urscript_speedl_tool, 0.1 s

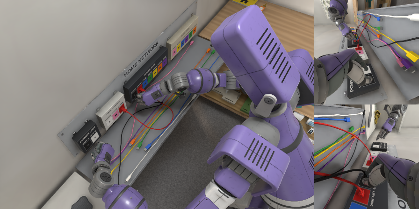R -112 957 703, -64 58 51, -62 0 -78, 1, tips 15 37 124, 15 61 125, 6 45 65, -10 43 57. L -285 958 432, -69 53 48, -57 0 -82, 11, tips 15 -28 124, 15 -66 126, 7 -44 75, -10 -40 66. Base. Camera 1077, -3 82 57, 100 3 0

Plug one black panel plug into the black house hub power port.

speedl(in_tool([-0.006, -0.002, 0.011, 0.00, 0.00, 0.00]), a=5) # right
rq_move(255) # right
set_thumb([0.000, 0.000, 0.000]) # right
set_index([0.000, 0.000, 0.000]) # right
set_middle([0.000, 0.000, 0.000]) # right
set_ring([0.000, 0.000, 0.000]) # right
speedl(in_tool([0.000, 0.000, 0.000, 0.00, 0.00, 0.00]), a=5) # left
rq_move(225) # left
set_thumb([0.000, 0.000, 0.000]) # left
set_index([0.000, 0.000, 0.000]) # left
set_middle([0.000, 0.000, 0.000]) # left
set_ring([0.000, 0.000, 0.000]) # left
set_base([0.000, 0.000, 0.00])
